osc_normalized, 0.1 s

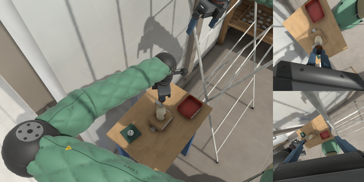R 662 -179 457, 14 22 -97, -14 -96 -24, 110. L 626 49 246, 0 0 -100, -80 60 0, 16. Camera 266 428 1100, 45 -31 -84, -64 -77 -6

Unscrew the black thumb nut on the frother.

[0.000, 0.000, 0.000, 0.000, 0.000, 0.000, -1.00, 0.000, 0.000, 0.000, 0.001, -0.001, 0.329, 1.00]
